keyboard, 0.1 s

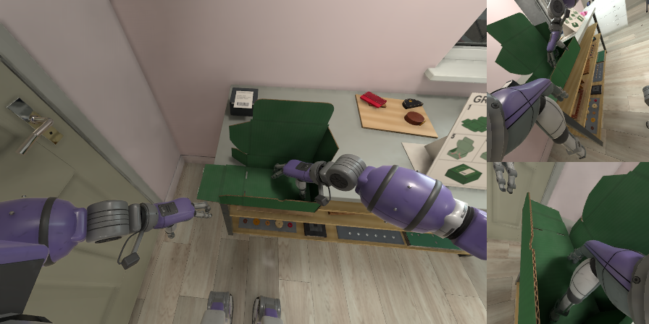R 154 568 298, -2 100 3, -73 -3 69, 96, tips 15 -13 123, 24 105 124, 7 104 125, -10 41 66. L -156 551 162, 6 100 3, -84 7 -54, 96, tips 15 12 123, 23 -105 125, 6 -106 125, -10 -40 66. Base. Head 5 55. Camera 1383, 0 82 57, 100 0 0

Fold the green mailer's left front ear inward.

R> x1 thumb 0 1 0
